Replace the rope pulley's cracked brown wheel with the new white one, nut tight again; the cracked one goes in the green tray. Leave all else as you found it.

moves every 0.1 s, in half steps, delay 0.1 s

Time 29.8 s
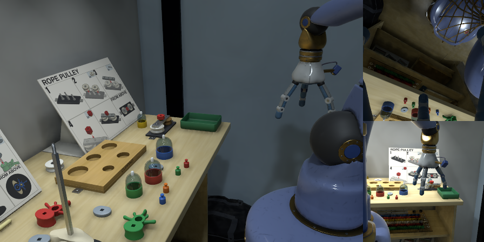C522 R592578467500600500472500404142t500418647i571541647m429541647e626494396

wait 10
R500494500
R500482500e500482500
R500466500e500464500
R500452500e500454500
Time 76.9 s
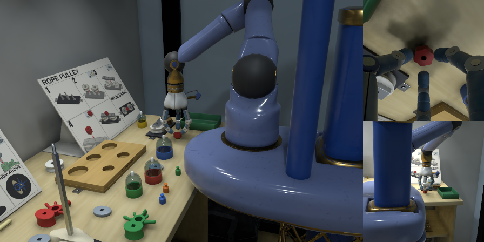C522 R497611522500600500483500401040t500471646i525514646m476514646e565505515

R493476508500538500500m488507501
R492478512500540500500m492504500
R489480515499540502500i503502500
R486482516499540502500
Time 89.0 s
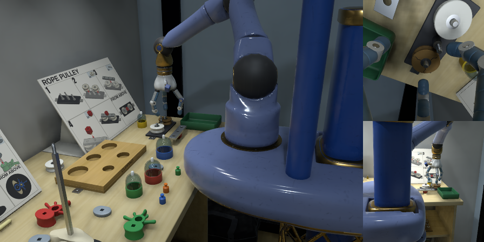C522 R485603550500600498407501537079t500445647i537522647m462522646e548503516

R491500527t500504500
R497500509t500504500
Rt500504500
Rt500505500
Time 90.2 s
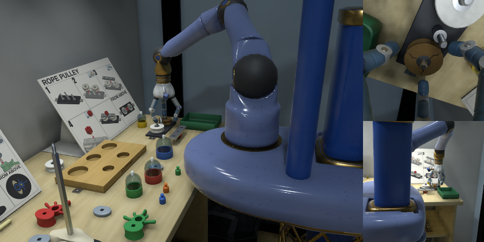C522 R484615554500600499407500537072t500455647i538522647m462522646e545511520

Rt500511500i490494500m510495500
Rt500512500i490494500m510494500
R500500500t500511500i490494500m510494500
Rt500503499i496498499m503498499
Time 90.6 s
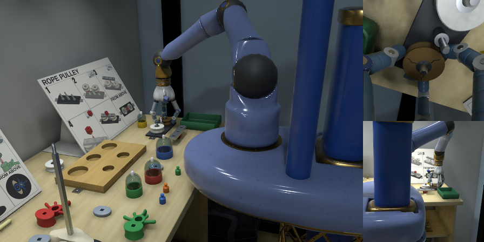C522 R484616554500600499407500537052t500466647i530517647m471517647e545512520

Rt500506498i492495497m507496498
Rt500510496i487492495m513493495
Rt500511496i487492495
hold
R500488500
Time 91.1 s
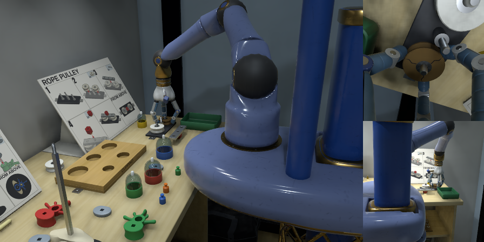C522 R484616554500600499407500537050t500467646i529517646m471517646e545512520

R500468500
R503452499
R507446498500504500500e506462481
R527454494500514500500e518458478
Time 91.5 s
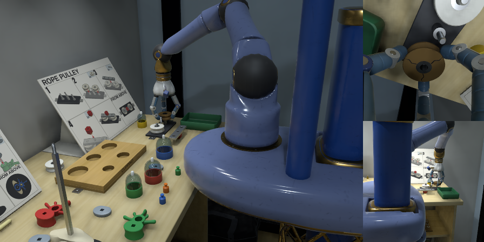C522 R485607554499600500408500538050t500467646i529517646m472517646e547506517

R562470491500524500500
R590484488500532500500
R604494486500536500500
R604498484498536499500m511492496
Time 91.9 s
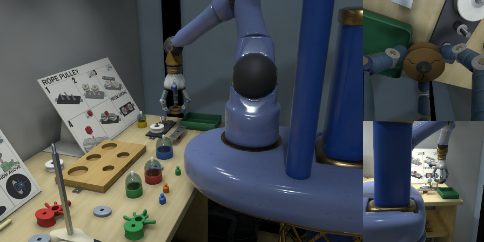C522 R501603552499600501418499557050t500467646i529517646m472517646e558497511

R602500483498534499500
R587508486498530499500
R562520491498526499500e537502491
R533522496499516497500e527514502
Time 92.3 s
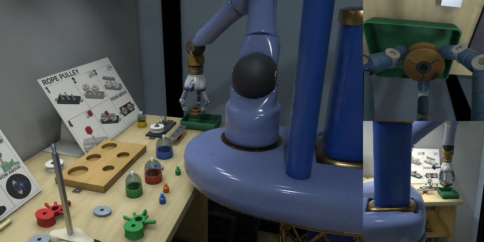C522 R519605549499600500432499574050t500467646i529516646m471517646e568493506

hold
hold
R500498500500500500500
hold
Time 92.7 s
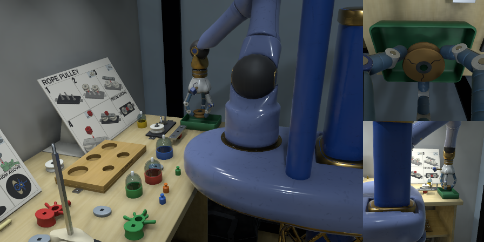C522 R520607548500600500434500576050t500467646i529516646m471517646e570495507

hold
R502518501500502500500
R503536499e505524516
R503544499e512534521
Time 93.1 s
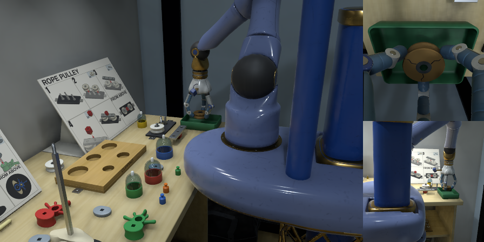C522 R520610548500600500435500576050t500467646i529516646m471517646e570497508

R500538500e511532518
R500530500e502522513
R500522500
R500512500
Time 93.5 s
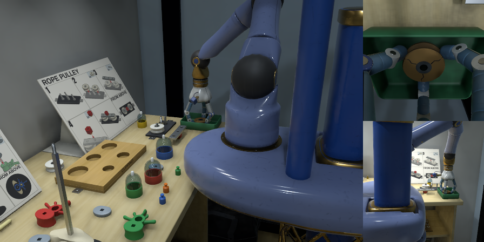C522 R521617548500600500435500576050t500467646i529516646m471517646e571502511

R500504500
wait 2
Rt500505499i493497498m506496498
R500500500t500501500i499500500m501500500
Rt500499500i501500500m499500500
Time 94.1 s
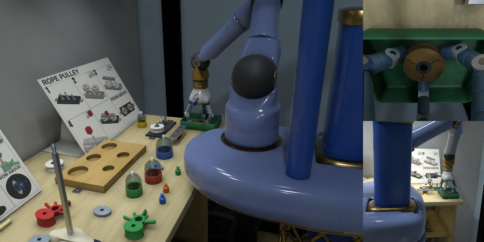C522 R521618548500600500435500576051t500467646i529517646m471517646e571503512

R500496500t500498500i502501500m499501500
R500472500t500498500i502501500m498501500
R497446497500498500500t500501500i500499500m501500500
R484424484500492500500t500495500i505502500m496502500
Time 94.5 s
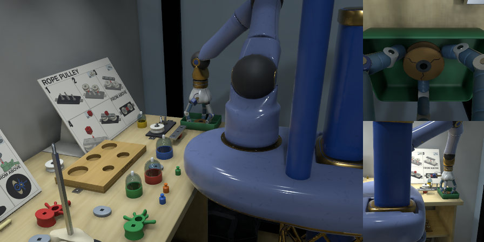C522 R521614548500600500435500576055t500464646i531518646m469518646e572499509

R466422468500488500500t500491500i508504500m493504500
R442442447500484500500m492504500
R423470433498480499500i505503500
R415490426498480499500t500498500i502502500
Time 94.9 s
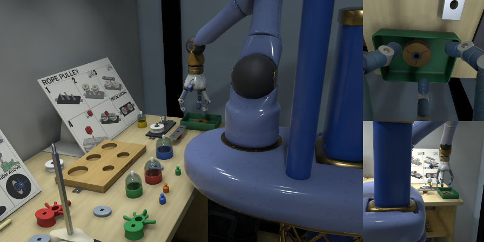C522 R512601540500600501428499570070t500457646i538521646m463521646e567491504

R416496424498480499500
R414500421499480502500
R414500421499480502500
R414500421499480502500
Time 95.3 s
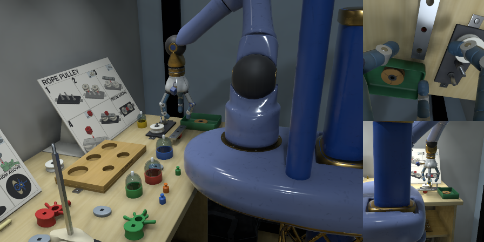C522 R494600524500600501419500558073t500456646i539522646m461522646e555489505

R416500424498480499500
R416500424498480499500
R416498424499480502500
R414498421499480502500
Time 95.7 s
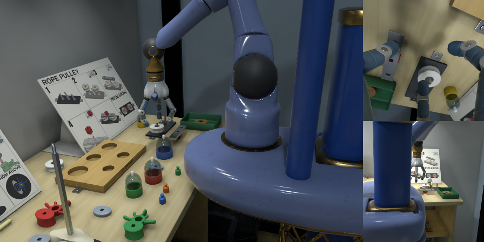C522 R477600508501600500411501546073t500456646i539522646m461522646e541490506

R414500421499480502500
R414500421499480502500
R416498424499480502500
R416500422500480500500
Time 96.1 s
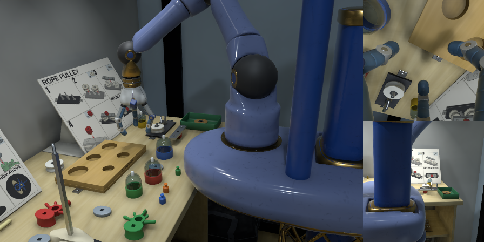C522 R459600492500600500405500533073t500456646i539522646m461522646e524494505

R414500421500480500500
R414500423499480502500
R412498429499480502500
R404498439499480502500
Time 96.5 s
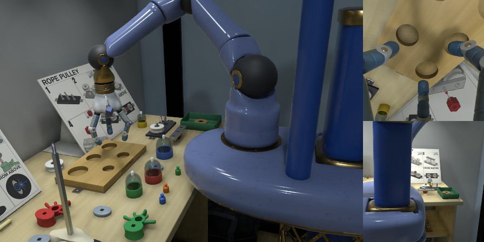C522 R441600476500600500402500518073t500456646i539522646m461522646e506501500

R400500452499480502500
R393500473499480502500
R391500493499480502500
R390508508501482503500
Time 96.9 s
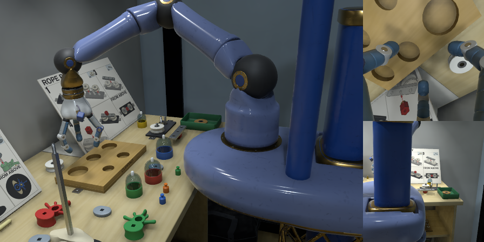C522 R419600468501600499400501504073t500455646i539522646m461522646e489512492

R400518515501482503500
R430532513501484503500
R461542508501488503500
R485528508
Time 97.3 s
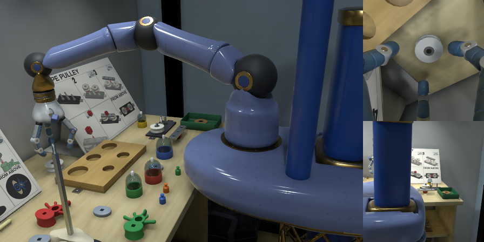C522 R402605469501600499400501492073t500455646i539522646m461522646e478525485

R494510504
hold
hold
hold
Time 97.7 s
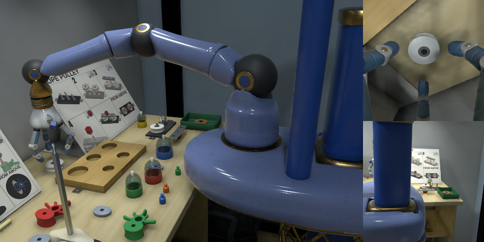C522 R400607470500600500400500490073t500455646i539522646m461522646e478526484

R499518502
R495536503
R496542501
R498536499
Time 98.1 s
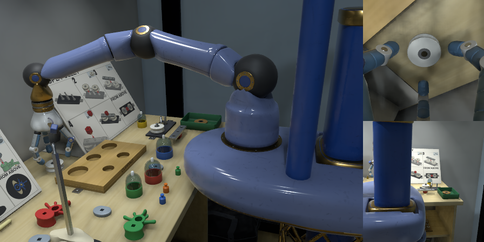C522 R400612470500600500400500490073t500455646i539522646m461522646e477529484

R500532500
R500526500t500503500i498499500m502499500
R500514500t500508500i493496500m507496500
Rt500512500i490494500m510494500
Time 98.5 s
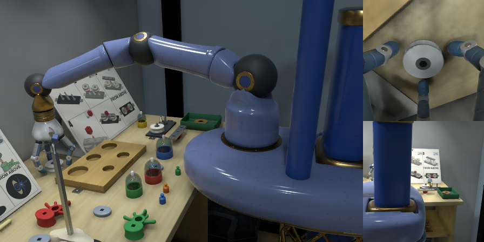C522 R400619470500600500400500490071t500457646i538522646m462522646e476532484

Rt500512500i490494500m510494500
R500500500500498500500t500507500
Rt500503499i496497499m504498499
Rt500506498i490494497m509495497
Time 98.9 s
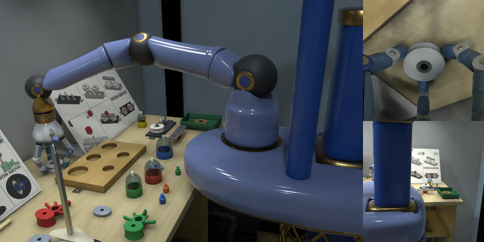C522 R400619470500600500401500490052t500467647i530518647m470517647e476532484

Rt500510496i486491495m513493495
hold
R500494500i487492495
R500472500
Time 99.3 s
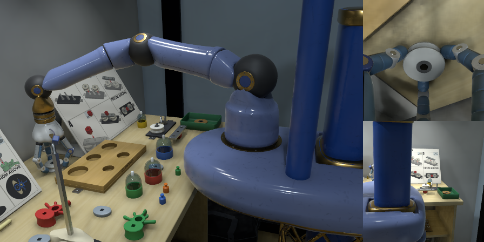C522 R400618470500600500401500489050t500467646i529517646m471516646e476532484

R504448499500502500500
R520426498500506500500
R539416496500508500500e534424520
R568434493500510500500
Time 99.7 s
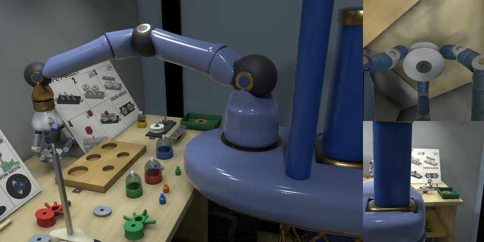C522 R403605470500600500400500493050t500467646i529517646m471516646e480522487

R593462493500512500500
R606484503498512499500
R608494519499510497500
R600500541499510497500
